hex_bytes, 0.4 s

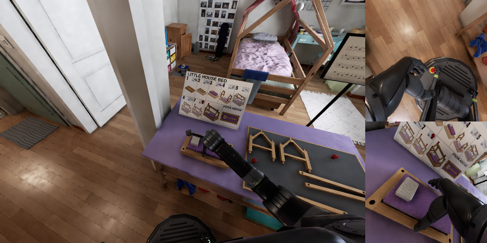R 131 624 413, -5 100 2, 35 0 94, 96, tips 12 -20 120, 23 120 118, 4 122 122, -14 120 117, -30 109 99. L -266 927 -42, 76 65 4, 62 -71 -34, 60, tips 15 -9 124, 21 -84 126, 4 -84 125, -12 -85 122, -28 -87 109. Base. Head -8 46. Camera 1437, 0 73 69, 100 0 0

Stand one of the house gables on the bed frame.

7AF8126C47C283484325182292B8407EB6D186C7FF6B38338186CF84882C75086A8008008008008008005F0800800800800800800800800800800800800800800800800800800800800
